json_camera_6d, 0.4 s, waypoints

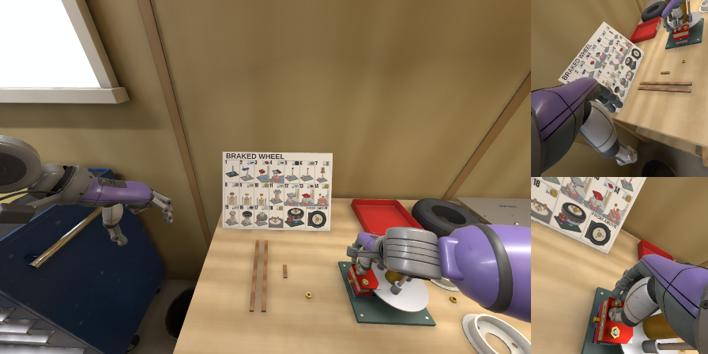R 252 237 479, -1 86 51, 30 -48 82, 19, tips 15 30 124, 23 64 126, 6 64 125, -10 41 66. L -263 112 391, 0 84 54, -72 38 -58, 75, tips 15 -2 125, 24 -92 126, 7 -92 126, -10 -40 66. Base. Head 1 33. Camera 1373, 0 -84 -54
{"right": {"position": [0.252, 0.237, 0.479], "rotation": [-0.955, -0.160, 0.248, 0.295, -0.485, 0.823], "gripper": 0.019, "thumb": [0.015, 0.030, 0.124], "index": [0.023, 0.064, 0.126], "middle": [0.006, 0.064, 0.125], "ring": [-0.010, 0.041, 0.066]}, "left": {"position": [-0.263, 0.112, 0.391], "rotation": [0.689, 0.393, -0.609, -0.725, 0.375, -0.578], "gripper": 0.075, "thumb": [0.015, -0.002, 0.125], "index": [0.024, -0.092, 0.126], "middle": [0.007, -0.092, 0.126], "ring": [-0.010, -0.040, 0.066]}, "base": [0.000, 0.000, 0.000], "head": [0.020, 0.573]}

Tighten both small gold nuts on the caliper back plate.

{"right": {"position": [0.253, 0.238, 0.478], "rotation": [-0.967, -0.139, 0.213, 0.254, -0.491, 0.833], "gripper": 0.018, "thumb": [0.014, 0.031, 0.124], "index": [0.023, 0.062, 0.126], "middle": [0.006, 0.063, 0.125], "ring": [-0.010, 0.041, 0.066]}, "left": {"position": [-0.263, 0.112, 0.391], "rotation": [0.689, 0.393, -0.609, -0.725, 0.375, -0.578], "gripper": 0.074, "thumb": [0.015, -0.002, 0.125], "index": [0.024, -0.092, 0.126], "middle": [0.006, -0.092, 0.126], "ring": [-0.010, -0.040, 0.065]}, "base": [0.000, 0.000, 0.000], "head": [0.022, 0.570]}
